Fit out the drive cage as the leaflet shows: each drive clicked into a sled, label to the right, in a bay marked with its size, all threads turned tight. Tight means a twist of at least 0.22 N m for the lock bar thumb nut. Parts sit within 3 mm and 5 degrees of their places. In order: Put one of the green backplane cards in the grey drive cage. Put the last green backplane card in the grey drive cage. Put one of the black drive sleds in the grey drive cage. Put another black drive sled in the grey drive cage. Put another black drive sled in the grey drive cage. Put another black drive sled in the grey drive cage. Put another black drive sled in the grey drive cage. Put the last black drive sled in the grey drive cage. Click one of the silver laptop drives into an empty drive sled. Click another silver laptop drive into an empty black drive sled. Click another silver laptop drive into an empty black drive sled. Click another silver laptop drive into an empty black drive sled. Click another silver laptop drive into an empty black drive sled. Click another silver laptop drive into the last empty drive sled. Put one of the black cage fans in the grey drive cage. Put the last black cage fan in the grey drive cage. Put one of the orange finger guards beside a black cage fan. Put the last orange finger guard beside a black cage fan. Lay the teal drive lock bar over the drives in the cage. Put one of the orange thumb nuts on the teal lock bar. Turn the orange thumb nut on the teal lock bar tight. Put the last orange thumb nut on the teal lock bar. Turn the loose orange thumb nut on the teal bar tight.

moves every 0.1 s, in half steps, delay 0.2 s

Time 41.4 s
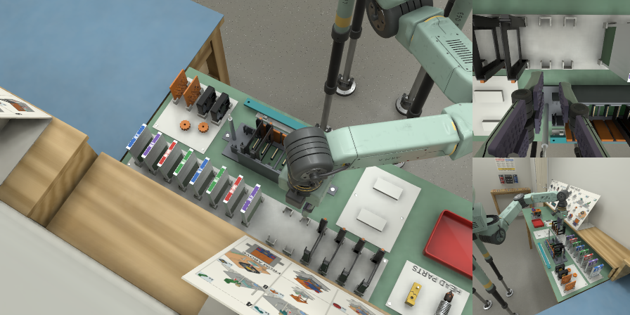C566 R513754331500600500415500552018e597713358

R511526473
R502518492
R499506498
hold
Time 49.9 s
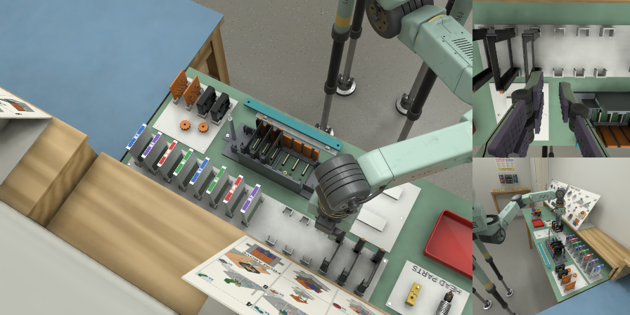C566 R525755319499600500415499552018e603715360

R503518493
hold
R498500501
hold
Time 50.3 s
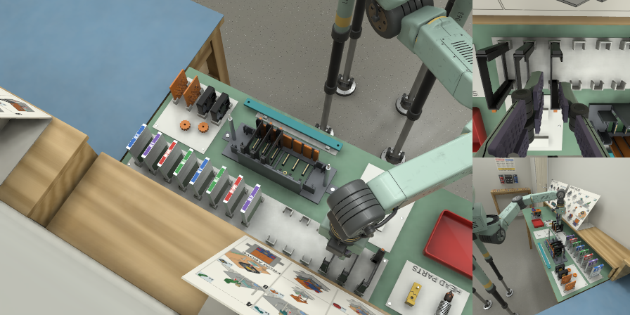C566 R529759312499600501415499552018e604718359

hold
hold
R500514500
R500528500
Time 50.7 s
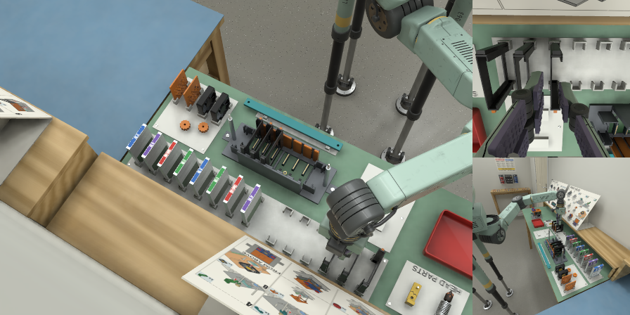C566 R529759312500600500415500552018e604718359

R499536498
R500532500
R500520500499500498500
hold
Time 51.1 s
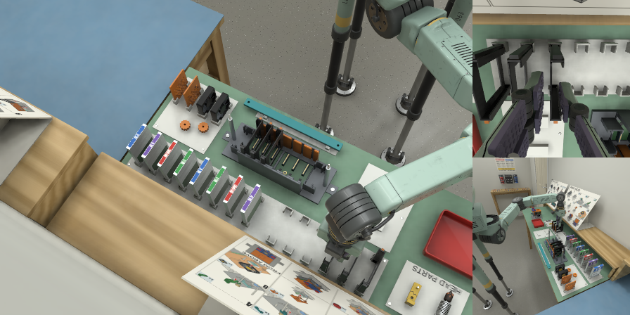C566 R528765312500600500415500552018e604720359

hold
R500500500500500500482
hold
hold
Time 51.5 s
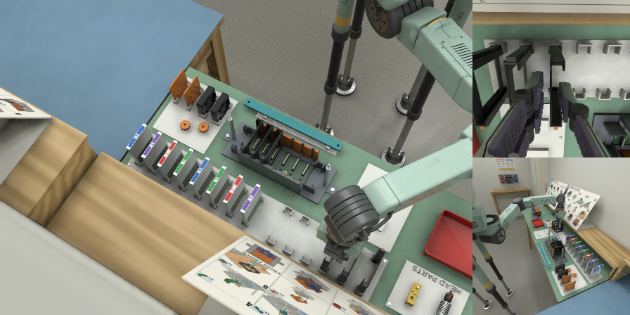C566 R528766312500600500415500552018e604721358

hold
hold
hold
hold
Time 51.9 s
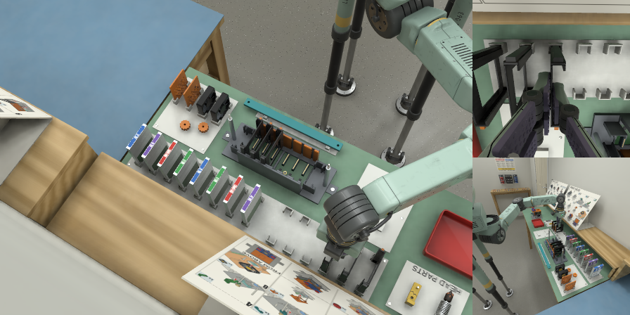C566 R528766312500600500415500552001e604721358

hold
hold
hold
R500484500
R499470503
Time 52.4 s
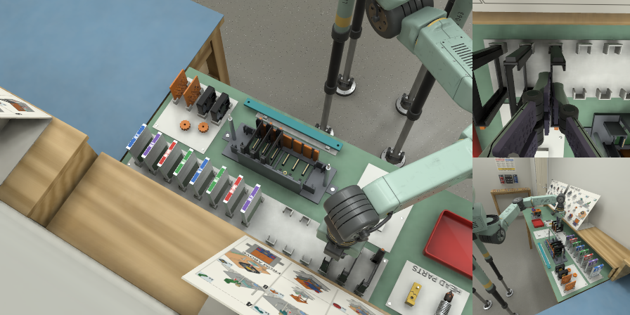C566 R528766312500600500415500552001e604721358

R497458509
R490452521
R479454548
R467462577
